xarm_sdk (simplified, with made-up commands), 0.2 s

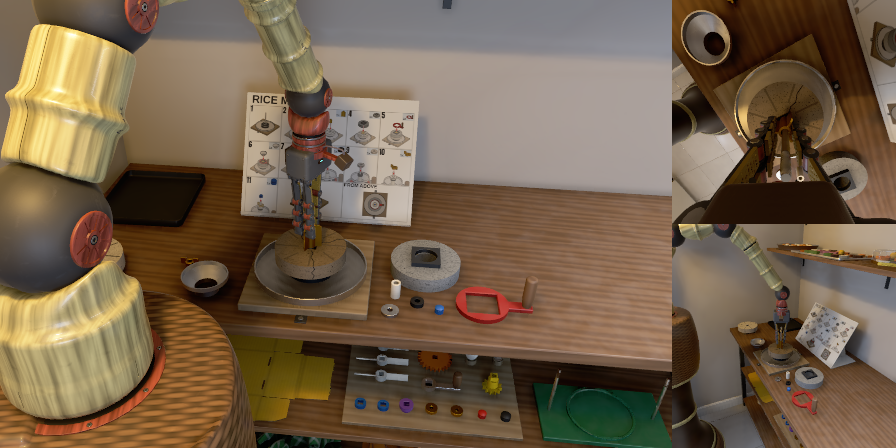R 590 -295 137, -1 1 -100, 80 -60 -1, 23. Base. Camera -502 -225 840, 84 -9 -54, -11 -99 1
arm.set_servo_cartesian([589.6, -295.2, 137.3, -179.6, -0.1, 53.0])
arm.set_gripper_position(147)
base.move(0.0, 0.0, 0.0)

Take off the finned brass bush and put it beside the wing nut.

arm.set_servo_cartesian([589.7, -295.3, 137.2, -179.6, -0.1, 53.1])
arm.set_gripper_position(1)
base.move(-0.1, 0.0, 0.0)
